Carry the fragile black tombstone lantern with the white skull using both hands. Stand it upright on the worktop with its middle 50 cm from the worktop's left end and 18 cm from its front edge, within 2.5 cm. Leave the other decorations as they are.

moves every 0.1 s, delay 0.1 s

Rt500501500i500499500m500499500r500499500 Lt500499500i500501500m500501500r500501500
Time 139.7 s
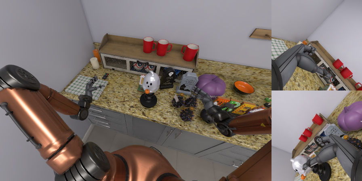C551 R581619342419486556552527581080t513490603i518589604m503590605r489590602e595552268 L442625366576486564564502424081t513510603i518411604m503411605r489410602e410563301

R500500501499500499500t500511501i500489501m500488500r500488500 L502499502499500501500t500489501i500511501m500512500r500512500
R500500504499500497500t500509502i500495501m500497500r500494500 L506498504497501502500t500489503i500507502m500505500r500508500
R499499508498500495500t500506501i500494501m500496500r500497500 L512496508495503504500t500494501i500506501m500504500r500504500
R499500511496500492500t500503500i500498500r500496500 L518495513493504506500t500498500i500501500r500503500
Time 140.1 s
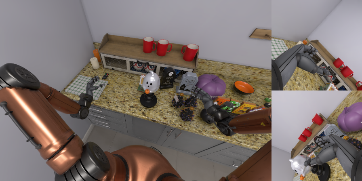C551 R581620344418490556553526581072t513498605i518582606m503584605r489583602e593551269 L444624368578491562563500422070t513501606i518419606m503417605r489418602e412560301

R499500515495499489500t500512501i500492501m500495500 L523494518490505508500t500486500i500508500m500505500
R498500519494498487500t500502500i500498500m500495500 L529493521488506509500t500499499i500502499r500503500
R498501522493498486500t500502500m500499500 L533493523487507510500t500496500i500502500m500503500
R497501524493497485500t501512499i500494500m500497500 L535493525487508511500t501485499i500509500m500507500
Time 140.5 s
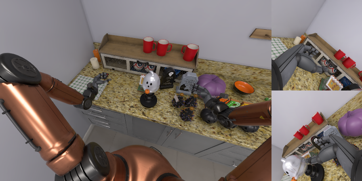C551 R580621352417511554555523580062t513504605i518577606m503579605r490578602e589548270 L457622377583511555556494417060t513495605i518424606m503422605r489421602e421551300

R497501525494496485500t500497500i500502500m500499500 L536493525488508512500t500504500i500499500m500501500
R497501525494496485500t500506500i500496500m500495500 L538494525488507512500t500507499m500499500
R497501526495495484500t500491499i500503499m500499500 L540494525489507511500
R497502527496494484500t500494499 L540496524489507511500t500505499
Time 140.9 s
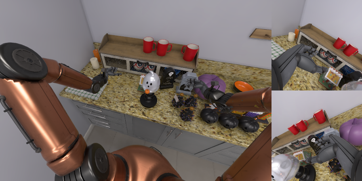C551 R579622363419535547554517582055t513508605i518574606m503576605r490578602e584547273 L473620388584534542548488413061t513497605i518423606m503423605r490421602e429546301

R497502527496494484500m500502500 L540497523490507511500
R496502527497493483500 L540498523491507510500
R496502528498492483500 L540499522492507510500
R496503527498492484500 L540500521493507510500
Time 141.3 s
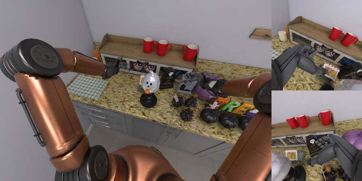C551 R578624375426557536548508587063t513501605i518577605m503578605r490578602e579550280 L491620398581552527541482410064t513499604i518423606m503422605r490421602e439548307

R496503527499492485500 L541500519495506509500
R496503527501491485500 L540501518496505509500
R496503526501491485500 L540502517496505508500
R497504526502491485500 L539504516497505508500
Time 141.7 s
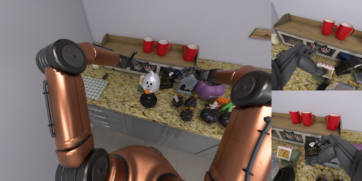C551 R576626386437573526537499593063t513501605i518577605m503578605r490578602e574556289 L509621406575564515535480409064t513499604i518423606m503422605r490421602e452552316

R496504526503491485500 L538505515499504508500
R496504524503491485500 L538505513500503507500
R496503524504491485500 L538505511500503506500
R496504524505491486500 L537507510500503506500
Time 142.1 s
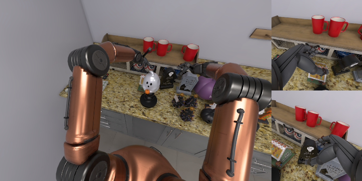C551 R575628398452585522521487597063t513501605i518577605m503578605r490578602e569565297 L526623412569572510532482407064t513499604i518423606m503422605r490421602e467559321

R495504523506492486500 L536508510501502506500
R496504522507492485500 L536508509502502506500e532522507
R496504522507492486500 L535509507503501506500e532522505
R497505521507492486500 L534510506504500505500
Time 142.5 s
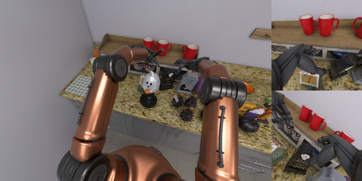C551 R574631408468592525504475597064t513501605i518577605m503578605r490578602e566575303 L541627417562578510530487406064t513499604i518423606m503422605r490421602e482568325

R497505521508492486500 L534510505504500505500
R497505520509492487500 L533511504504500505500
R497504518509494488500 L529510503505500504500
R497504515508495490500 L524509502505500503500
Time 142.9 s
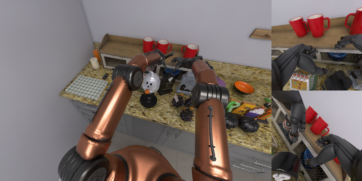C551 R573633417484593534487464593064t513501605i518577605m503578605r490578602e565586307 L556632419556581514531496405064t513499604i518423606m503422605r490421602e495580324

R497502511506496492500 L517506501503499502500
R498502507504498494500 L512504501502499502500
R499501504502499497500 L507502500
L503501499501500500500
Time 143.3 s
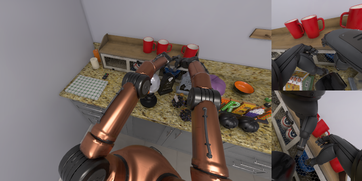C551 R572634421491592539480460589064t513501605i518577605m503578605r490578602e565593308 L562634419554582518531500405064t513499604i518423606m503422605r490421602e501587323

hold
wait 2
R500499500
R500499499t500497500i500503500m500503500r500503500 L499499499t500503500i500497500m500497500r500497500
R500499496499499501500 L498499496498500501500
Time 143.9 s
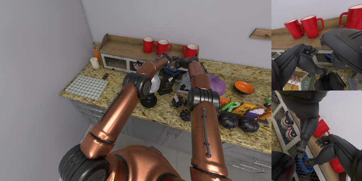C551 R572634421491592539480460589064t513501605i518577605m503578605r490578602e565593308 L562634419554582518531500405064t513499604i518423606m503422605r490421602e501586323

R500498492497497503500 L497498491496499502500r500498500
R500498487494496505500 L496498484494499503500
R500497483493496506500 L495497479492499504500
R499497481492495507500 L493497478491498504500
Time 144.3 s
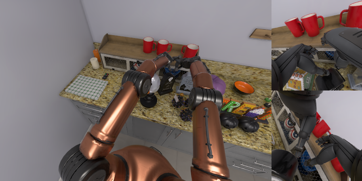C551 R572634417484593532478465591069t513498605i518580605m503581605r489581602e567589307 L560634414551585513533494406069t513502604i518420606m503420605r489419602e500580322

R498499481491494507500 L494499479490498504500
R499503482491494507500 L495503482491499504500
R499507484492495507500 L497507486493499504500
R498510489495497505500 L499510491495499502500
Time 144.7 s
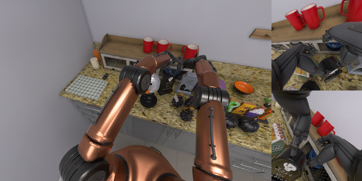C551 R571635408472594519474474593069t513498605i518580605m503581605r489581602e570589306 L558635406546589502536484408069t513502604i518420606m503420605r489419602e500575320

R497512493497498503500 L501513495497499501500
R496517496 L502517498
R496521498t500501500i500499500r500497500 L503520500t500498500i500501500r500503500
R497519499t500506501i500496501m500498500 L503519501t500494501i500502500m500501500
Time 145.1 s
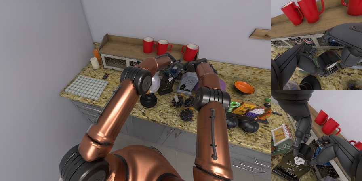C551 R570641406468594514472477593069t513498605i518580605m503581605r489581602e570590306 L559642404544590499537481409069t513502604i518420606m503420605r489419602e502579321

R498515499t500505500i500495500m500495500r500496500 L503516501t500495500i500504500m500505500r500505500
R498512498r500496500e497504502 L502512501500500500500t500495500r500505500
R499509499t500502500i500497500m500495500r500496500 L501509500i500503500m500505500
R499504500t500502500i500499500m500499500 L500504500i500499500m500499500r500503500
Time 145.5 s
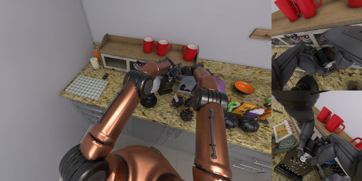C551 R569648405468594514472477593059t513503605i518575605m503576605r490576602e570592307 L560648404544590499537481409060t513497605i518424606m503424605r490425602e503583322

Rt500509500i500495500m500497500r500499500 Lt500492500i500503500m500501500r500502500
Rt500502500i500499500m500499500 L500500500t500486500i500506500m500502500
Rt500508500i500495500m500496500 Lt501484499i500508500m500504499
Rt500501500i500497500r500497500 Lt500502500i500501500m500503500r500503500
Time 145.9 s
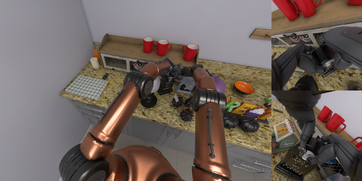C551 R569648405468594514472476593052t513508605i518572606m503574605r490574602e570593307 L560649404544590499537481409049t513488605i518428606m503426605r490427602e503584322

Rt500503500i500501500m500495500r500495500 Lm500505500r500505500
Rt500498500i500502500m500495500 Lm500505501
Rm500495500r500495500 Lm500505500r500505500
Rt500501500i500499500m500500499r500495500 Li500499500m500505500r500499500
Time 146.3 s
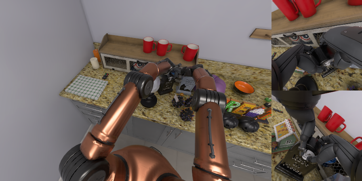C551 R569648405468594514472477593049t513508605i518572605m503569606r490570602e570593307 L560649404544590499537481409050t513492605i518428606m503431606r490431602e503584322

Rt500509499i500495500m500500499 Lm500501500r500500499
Rt501517498i500492500m500498500r500498500 Lt500493500i500503500m500501500r500501500
Rt501518497i500491499m500495499r500497499 Lt501486499i500507500m500503499
Lt501482498i500509499m500506498r500503500
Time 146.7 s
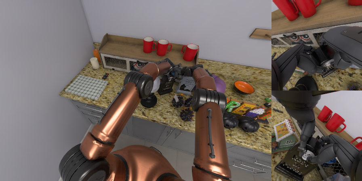C551 R569648405468594514472477593045t513510605i518568606m503568605r489569603e570593307 L560649404544590499537481409048t513491605i518429606m503432606r490431602e503584322

R500497499t501518497i500491499m500492499 L500497499t501485498
R500494499 L500494500t501483497i500508499m500510498
R500487500 L500488500r500504500
R500482500 L499482500
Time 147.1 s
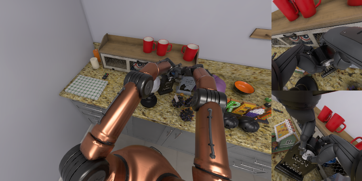C551 R569647405468594514472477593044t513511604i518568605m503567605r489568602e569591306 L560647404544590499537481409044t512489604i518433605m503432605r489431602e503583321

R499480499 L499481499t503483498
R499483499 L499483499
R500489499 L500489499
R500495500
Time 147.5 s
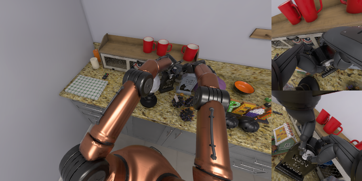C551 R569640405468594514472477593044t513511604i518567605m503567605r489568602e569587306 L560640404544590500537481409044t512489604i518434605m503433605r489431602e502580321

hold
hold
hold
R500498499
R500498499
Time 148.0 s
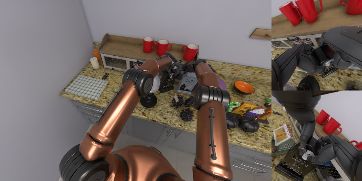C551 R569640405468594514472477593044t513511604i518567605m503567605r489568602e569588306 L560640404544590499537481409044t512489604i518434605m503433605r489431602e502580321

R500497498
hold
hold
hold
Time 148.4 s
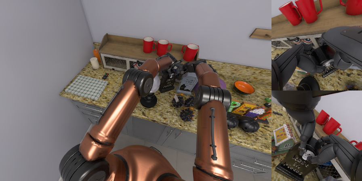C551 R569640405468594514472477593044t513511604i518567605m503567605r489568602e569587306 L560640404544590499537481409044t512490604i518434605m503433605r489431602e502580321

R500492499 L500494499
R500485498 L500487498
R501477496 L501478496
R501470494t500518497 L501471494t504482498m500508499r500504499
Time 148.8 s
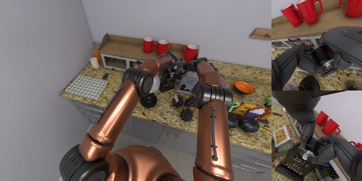C551 R569635404468594514472477593044t513511604i518567605m503567605r489568602e569584305 L560635403544590499537481409044t512490604i518434605m503433605r489431602e502577320

R501460492 L501462493
R500454491 L500456491
R499449489 L499450490
R498448487 L499449489
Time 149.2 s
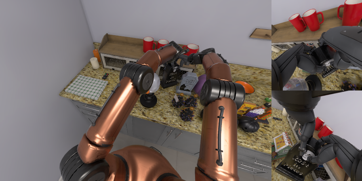C551 R570616401468594514472477593044t512511604i518568605m503567605r489569602e568572301 L560617400545590500537481409044t512490604i518434605m503433606r489432602e501568316

R497448487e493473488 L497449488
R495449487 L495450487
R492449486 L493450487499500501500
R490449485 L491450487
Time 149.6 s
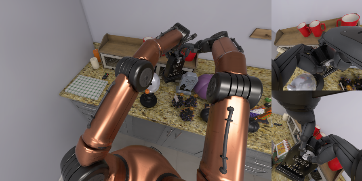C551 R568594395468594514473477593044t512511604i517568605m503568605r489569602e566561295 L559595395544590499537481409044t512490604i518434605m503433606r489432602e499560312

R487450485 L487451487
R482452486 L483453488500501500500t504481497i499505499
R476455488 L477456489
R470458490500500500500 L471459491
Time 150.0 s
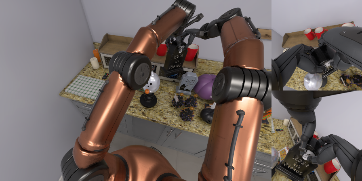C551 R561574390468594514473477593044t512511604i517568605m503568606r489569602e562553290 L551575389544590499536482408044t512490604i517434605m503433606r489432602e494552308

R464463492 L465464494499500500500
R458469494 L459469496
R453476497500500500500m501492497 L455476499500501500500
R449481499501501500500 L451481501e463484495
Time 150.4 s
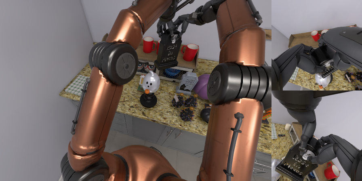C551 R544561388468594514474477594044t512511604i517568605m503568605r489569602e553549288 L535562387544590499535481408044t512490604i517434605m503433606r489432602e482544304

R447489501 L449488503e463487496
R446495503 L448494505
R448502504500499500500 L449501507
R449507506500498500500 L451507508499499500500
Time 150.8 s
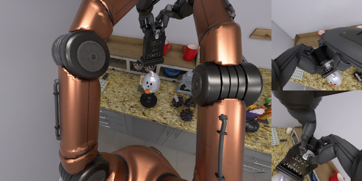C551 R523558389469594515475477594044t512511604i517568605m503568605r489569602e543548289 L513559389544590498535481408044t511490604i517435605m503433606r489432602e467538301

R450515507e473510507 L453514508499498500500
R452522508500497500500e473511505 L455521509500497500500
R456528507e477509504 L458528509500497500500t506481498
R460534507501497500500e480508502 L463533508
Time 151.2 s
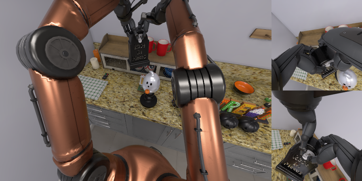C551 R503568393468594513472477593044t513512604i517568605m503568605r489569602e533554292 L493569392544590500537481409044t511490604i517435605m503433606r489432602e455536298

R465538506e482508502 L468537508499498500500
R468541505500498500500e483509502 L471540507
R470542505500498500500e484510503 L472541506500498500500
R471543504e484511503 L473542506
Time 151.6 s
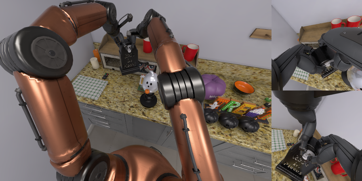C551 R489585396468594512470477593044t513512604i517568605m503568605r489569602e525558293 L479586395544590500539481410044t512490604i517435605m503433606r489432602e449537297

R472545503e485514504 L475544506
R474546503501499500500e486516506 L476545505
R475546503e487517507 L477545505500498500500
R475546503500499500500e488521508 L478545505
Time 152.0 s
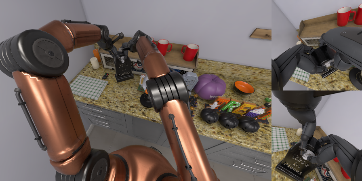C551 R478605399468594513469477592044t512512604i517568605m503568605r489569602e520565296 L469606397544590501540481410044t512490604i517435605m503433606r489432602e445540301

R476546502e488524509 L478545505
R477547502e488527508 L479545505
R479546502e489529508 L481545504
R481545501e491529508 L482544504500499499500
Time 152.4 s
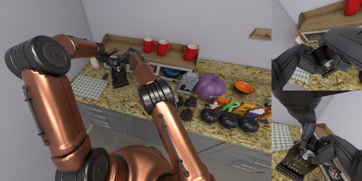C551 R469625400468594512468478592044t512512604i517568605m503568605r489569602e515577300 L460626399544590501541481411044t512491604i517435605m503433606r489432602e441547307

R484540501e493528507 L486539503
R487534500e494525504 L489532503
R491527499 L493526502
R495522499 L496520501
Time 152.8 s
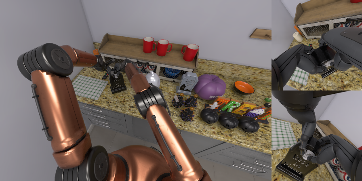C551 R464640401468594512468477592044t512512604i517568605m503568605r489569602e512588302 L454641400544590501541481411044t512491604i517435605m503434606r489432602e437554313

R497516499 L499515501
R498514499 L500512501
R498511498 L500509501
R498508498 L500507501
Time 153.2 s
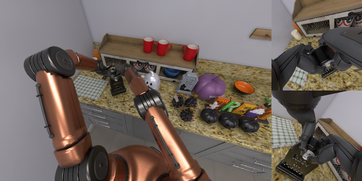C551 R463646401468594512468477592044t512512604i517568605m503568605r489569602e512592303 L454647400544590501541481411044t512491604i517435605m503433606r489432602e437557315

R499506498 L501505501
R499505498 L501503501
hold
hold
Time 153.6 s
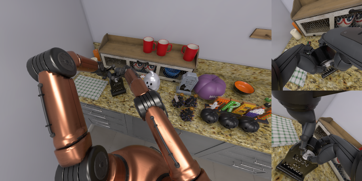C551 R463648401468594512468477592044t512512604i517568605m503568605r489569602e512593303 L454649400544590501541481411044t512491604i517435605m503433606r489432602e437558316

hold
R499501499 L500500501
R499503499t501513499i500493500m500493499r501497500 Lt505485499i500503500m500506499r500502500
Rt500504500i500498500m500498500r500499500 L501501501t501495500i500501500m500502500r500501500
Rt500499500i500501500m500501500r500501500 Lt500501500i500499500m500499500r500499500
